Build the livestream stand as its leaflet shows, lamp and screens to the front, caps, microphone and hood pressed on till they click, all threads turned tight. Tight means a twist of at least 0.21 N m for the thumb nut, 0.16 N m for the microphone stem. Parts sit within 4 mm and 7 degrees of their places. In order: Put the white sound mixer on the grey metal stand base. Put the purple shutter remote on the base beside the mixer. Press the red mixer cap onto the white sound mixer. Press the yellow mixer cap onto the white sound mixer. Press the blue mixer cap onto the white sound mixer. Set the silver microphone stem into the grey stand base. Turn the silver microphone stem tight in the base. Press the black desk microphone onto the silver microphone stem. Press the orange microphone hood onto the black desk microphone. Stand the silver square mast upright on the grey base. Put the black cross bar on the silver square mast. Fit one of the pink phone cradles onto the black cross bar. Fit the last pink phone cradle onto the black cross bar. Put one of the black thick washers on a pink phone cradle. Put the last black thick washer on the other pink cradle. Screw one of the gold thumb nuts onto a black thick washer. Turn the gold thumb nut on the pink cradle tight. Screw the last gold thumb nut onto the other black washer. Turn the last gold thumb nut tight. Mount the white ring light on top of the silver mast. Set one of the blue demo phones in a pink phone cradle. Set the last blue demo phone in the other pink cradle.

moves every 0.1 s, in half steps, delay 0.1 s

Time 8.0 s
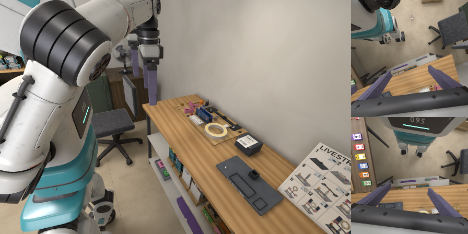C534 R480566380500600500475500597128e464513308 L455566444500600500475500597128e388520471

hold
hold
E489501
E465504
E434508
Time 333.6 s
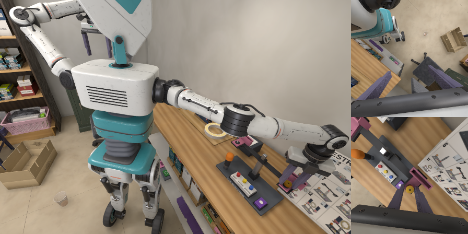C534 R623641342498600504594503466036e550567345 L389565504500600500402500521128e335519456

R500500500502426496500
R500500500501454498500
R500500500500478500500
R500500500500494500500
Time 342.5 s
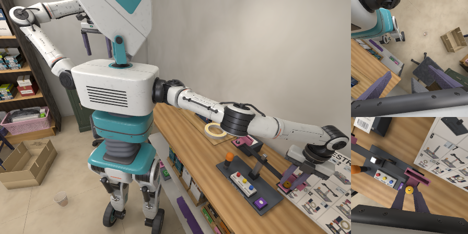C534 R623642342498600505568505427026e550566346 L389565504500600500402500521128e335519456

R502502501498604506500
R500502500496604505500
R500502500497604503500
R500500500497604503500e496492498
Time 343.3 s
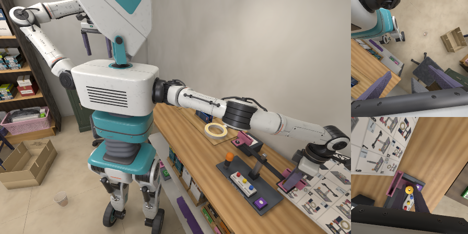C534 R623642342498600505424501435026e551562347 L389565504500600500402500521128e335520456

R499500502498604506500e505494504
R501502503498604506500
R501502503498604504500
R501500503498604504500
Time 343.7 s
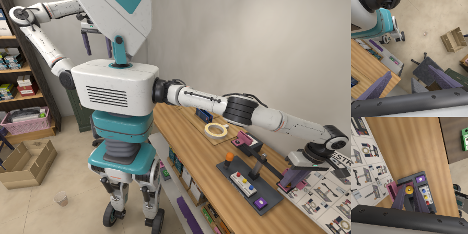C534 R623642342498600504401498510026e551559348 L389565504500600500402500521128e335519456

R502500501498604504500
R502502501498604504500
R500502500498600504500e506490507
R500502500498576504500
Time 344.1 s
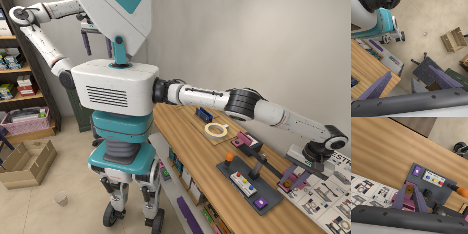C534 R623642342498600504438495579026e553555351 L389565504500600500402500521128e335519456

R500502500498546504500
R500502500497522501500
hold
hold
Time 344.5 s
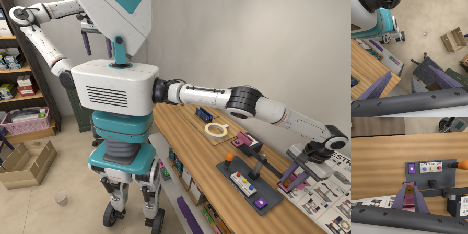C534 R623642342498600504474495597026e553554352 L389565504500600500402500521128e335519456

R501500498500500500500
hold
hold
R500500500500500500510
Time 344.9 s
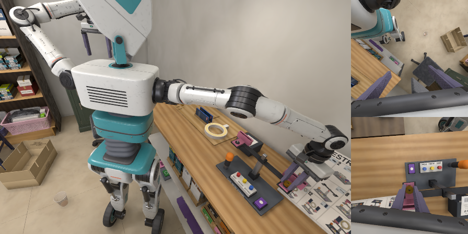C534 R623642342498600504475495597026e553554352 L389565504500600500402500521128e335519456

hold
hold
hold
R500500500500496500500
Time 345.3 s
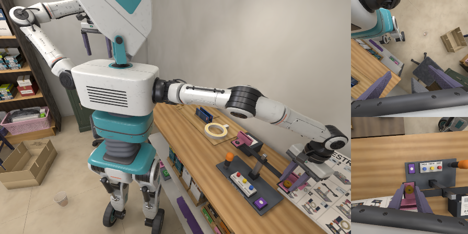C534 R623642342498600504475495597036e553554352 L389565504500600500402500521128e335519456

R500500500501484498500
R500500500501466498500
R500500500501436498500
R500500500502410496500
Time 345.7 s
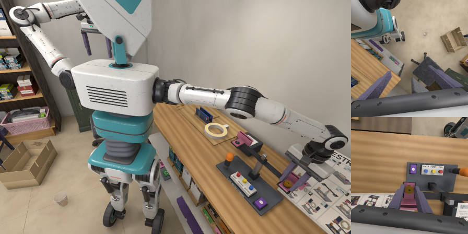C534 R623642342498600504456495590036e553554351 L389565504500600500402500521128e335519456

R500500500502398494500e491518485
R500500500502396494500
R500500500502396496500
R500500500502396496500
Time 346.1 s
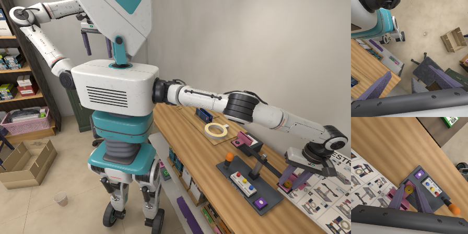C534 R623642342498600504406497533036e552557349 L389565504500600500402500521128e335520456

R500500500502396494500
R500500500502396494500e498518490
R500500500502396496500
R500500500502396496500
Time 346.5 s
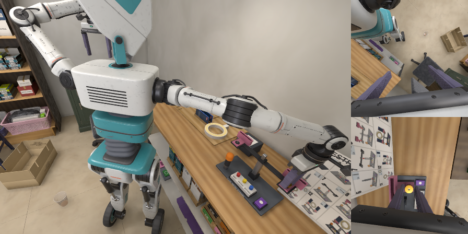C534 R623642342498600505411501455036e551560347 L389565504500600500402500521128e335519456

R500500500502396494500
R500500500502396494500
R500500500502396496500e502518496
R500500500502394496500
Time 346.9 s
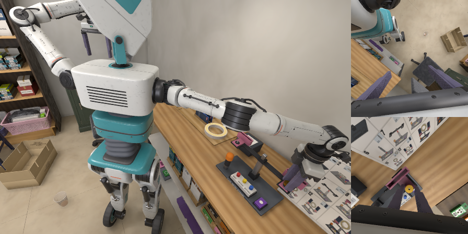C534 R623642342498600505471504404036e551562347 L389565504500600500402500521128e335519456

R502502501502394494500
R500500500502396496500
R500500500503396497500
R500500500504396495500
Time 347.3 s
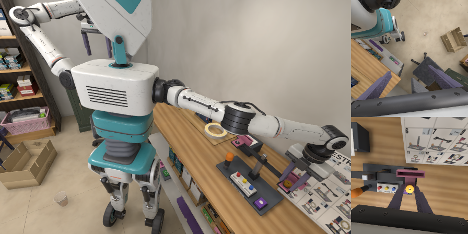C534 R623642342497600504549505413036e550565346 L389565504500600500402500521128e335519456

R500500500502396494500
R500500500502396496500e498512499
R500500500502396496500
R500500500502400496500
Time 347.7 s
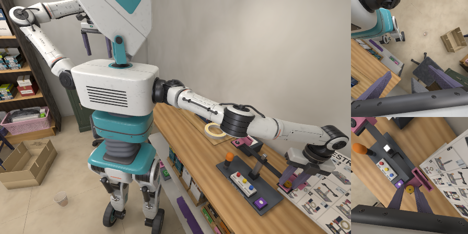C534 R623642342497600505597504475036e550567346 L389565504500600500402500521128e335519456

R500500500502424496500
R500500500501454498500
R500500500500478500500
hold
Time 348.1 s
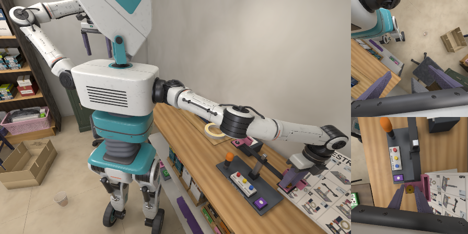C534 R623642342497600504597501524036e550568345 L389565504500600500402500521128e335519456

hold
R500500500500500500487
hold
hold
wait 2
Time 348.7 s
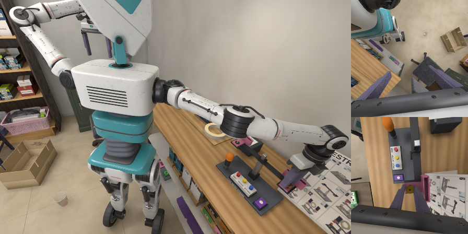C534 R623642342497600504597502526025e550568346 L389565504500600500402500521128e335519456

hold
R500500500500504500500
R500500500500516500500
R500500500500534500500
R500500500499564502500e496500498
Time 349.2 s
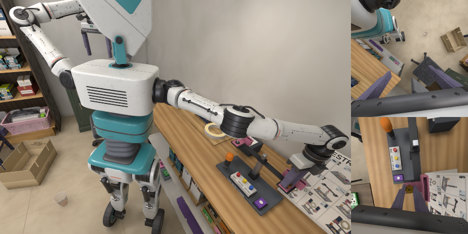C534 R623642342497600504598502520026e550568346 L389565504500600500402500521128e335519456

R500500500498592504500
R500502500498602506500
R500502500498604506500
R500500500497604503500e499496497
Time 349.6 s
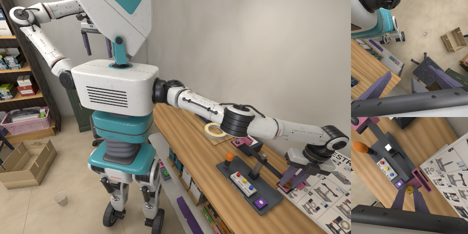C534 R623642342497600505591505459026e551567346 L389565504500600500402500521128e335520456

R500500500497604503500
R500500500498604504500
R501500498498604506500
R503502499496606505500
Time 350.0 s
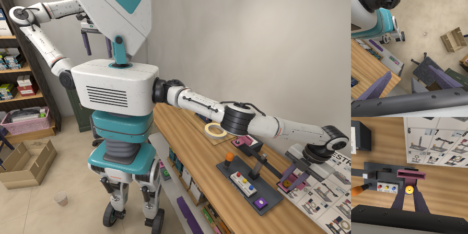C534 R623642342498600505534506406026e550565346 L389565504500600500402500521128e335519456

R502502501496606505500e497494501
R500500500497604503500
R500500500498604504500
R500500500498604506500
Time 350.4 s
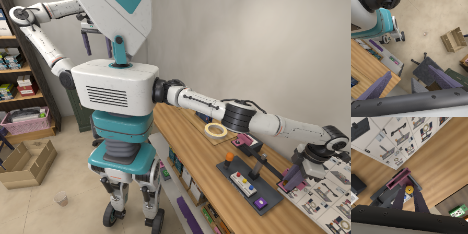C534 R623642342498600505455504411026e551563347 L389565504500600500402500521128e335519456

R500500500498604506500
R500500500496604505500
R500502500496604505500e498490504
R500502500498604504500
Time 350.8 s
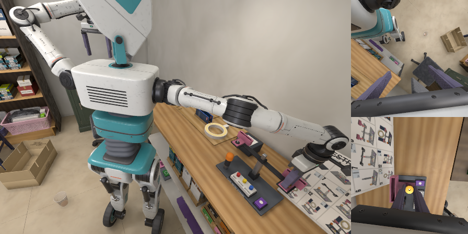C534 R623642342498600505405500470026e551560348 L389565504500600500402500521128e335519456

R500500500498606504500
R500500500498606506500
R500500500498604506500
R502500501496604505500e501490507
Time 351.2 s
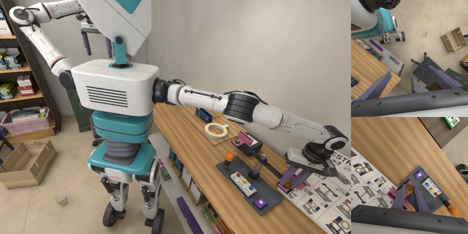C534 R623642342498600505413496549026e552557349 L389565504500600500402500521128e335519456

R500500500496600505500
R500502500498574504500
R501502498499546502500
R502502501500522500500
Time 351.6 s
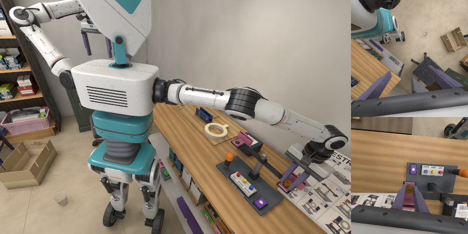C534 R623642342498600504465495594026e553555351 L389565504500600500402500521128e335519456

hold
hold
R501500498498500499510
hold
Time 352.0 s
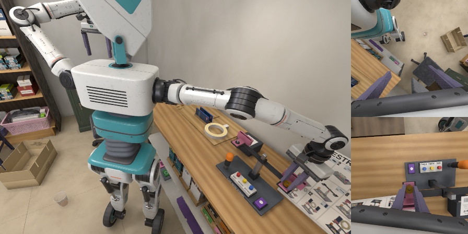C534 R623642342498600505474495597026e553554351 L389565504500600500402500521128e335519456

hold
R500502500500500500500
R500500500500498500500
R500500500500484500500
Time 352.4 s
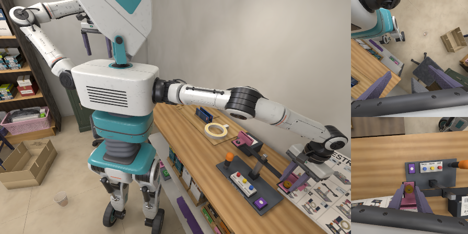C534 R623642342498600504474495597036e553554351 L389565504500600500402500521128e335519456

R500500500501466498500
R500500500502436496500
R500500500502410496500
R499500502502398496500
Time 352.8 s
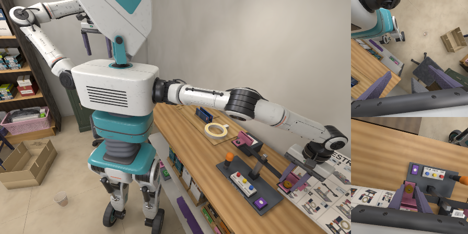C534 R623642342498600504441495580036e553555351 L389565504500600500402500521128e335519456

R500500500502396494500e490516487
R500500500502396494500
R500500500502396496500
R500500500502396496500
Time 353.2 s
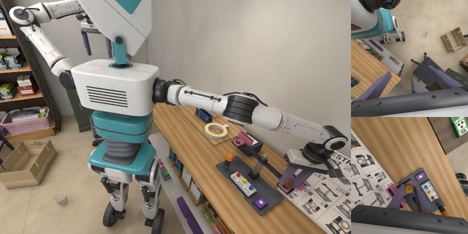C534 R623642342498600505401498513036e551558348 L389565504500600500402500521128e335519456

R500500500502396494500e498518490
R501500498502396494500
R500500500502396496500
R501500503502396496500
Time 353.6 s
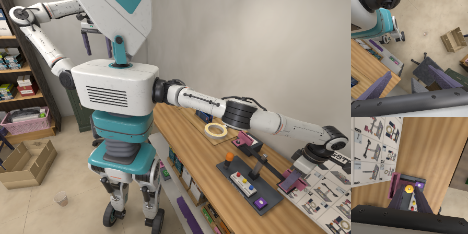C534 R623642342498600505422502438036e551562347 L389565504500600500402500521128e335519456

R500500500502394494500
R498500499504396495500e496516494
R498500499502396496500
R502500501502396496500
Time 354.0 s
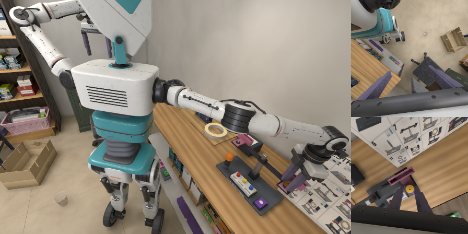C534 R623642342498600505490505401036e550564346 L389565504500600500402500521128e335519456

R502500501502396496500
R500500500502396494500
R498500499504396495500e500516496
R500500500503396497500
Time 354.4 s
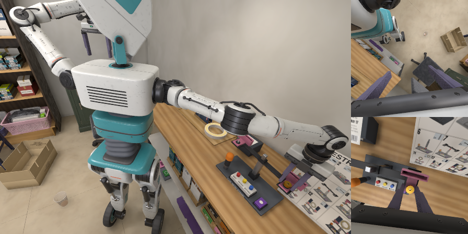C534 R623642342498600505565505424036e550566346 L389565504500600500402500521128e335519456

R502500501502396496500
R500500500502394494500
R498500499502400494500
R500500500502426496500
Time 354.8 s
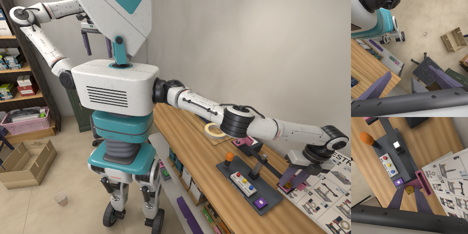C534 R623642342498600505600503495036e550568346 L389565504500600500402500521128e335519456

R502500501501454498500
R500500500500476500500
hold
R500500500
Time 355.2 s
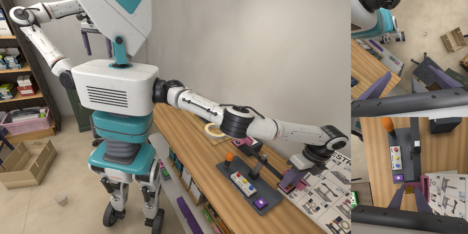C534 R623642342497600504597501526036e550568345 L389565504500600500402500521128e335519456

R500500500500502500479
hold
hold
hold
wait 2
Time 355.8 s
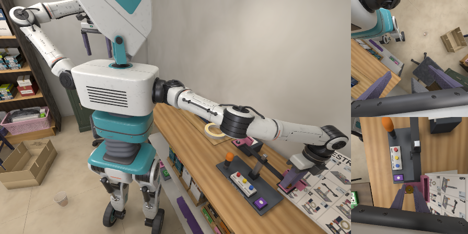C534 R623642342497600504597501525025e550568345 L389565504500600500402500521128e335519456

R500500500500502500500
R500502500500514500500
R500502500499534502500e500504500
R500500500498566504500
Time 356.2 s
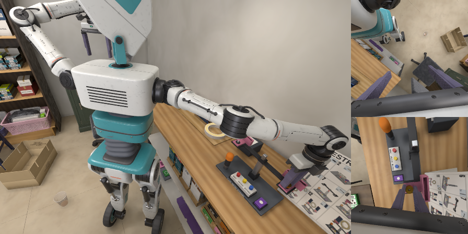C534 R623642342497600505599502517025e550568345 L389565504500600500402500521128e335519456

R502500501498592504500
R500500500497604503500
R500500500496606505500e502498501
R500502500498606506500
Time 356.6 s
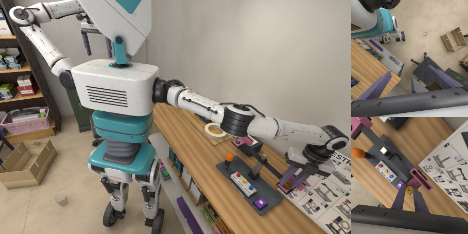C534 R623642342497600505586505449025e550567346 L389565504500600500402500521128e335519456

R502502501498606504500
R500502500497606503500
R500502500496606505500
R500502500496606505500
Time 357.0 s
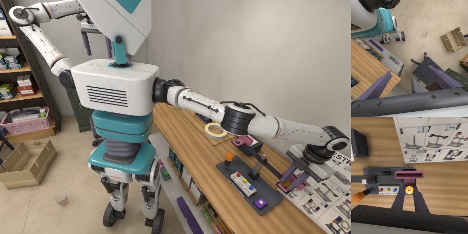C534 R623642342497600506522506403025e551566346 L389565504500600500402500521128e335519456

R502502501496606505500e499492502
R502502501496606505500
R502502501496606505500
R502502501496606505500
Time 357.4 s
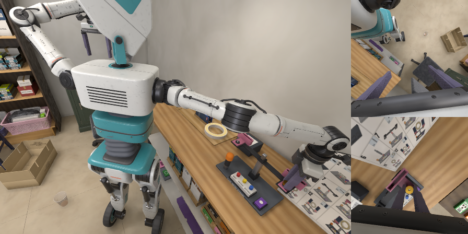C534 R623642342498600506443503418025e551564347 L389565504500600500402500521128e335520456

R500502500496606505500
R500502500496606505500e499490502
R500502500496606505500
R502502501496606505500
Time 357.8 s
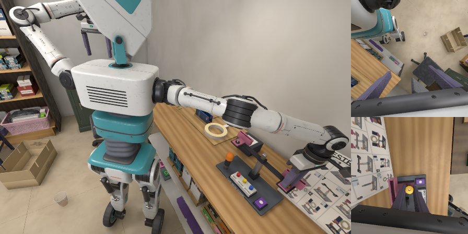C534 R623642342498600505401499485025e551561348 L389565504500600500402500521128e335519456

R502502501496602505500
R502502501498576504500
R502502501499548502500
R502502501498524499500
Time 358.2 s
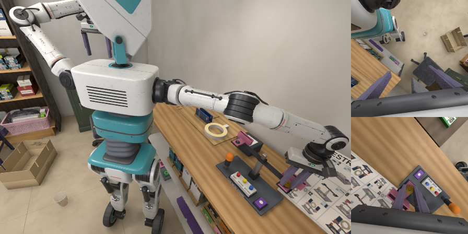C534 R623642342497600505412495547025e552558349 L389565504500600500402500521128e335519456

hold
hold
hold
R502502501500510500500
R502502501500520500500e499504497
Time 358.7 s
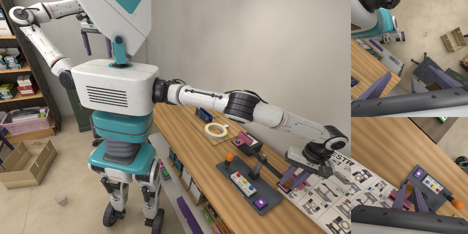C534 R623642342498600505415496553025e552557349 L389565504500600500402500521128e335519456

R502502501498522499500
R502502501498522499500
R502502501500524500500
R502502501500522500500
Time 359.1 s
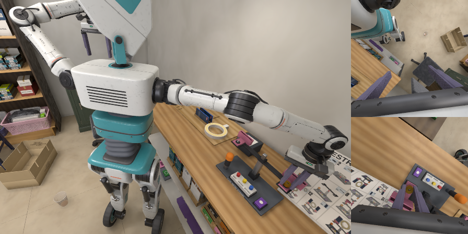C534 R623642342498600504424496565025e552557349 L389565504500600500402500521128e335519456

R502502501500514500500
hold
hold
R502502501498512499500
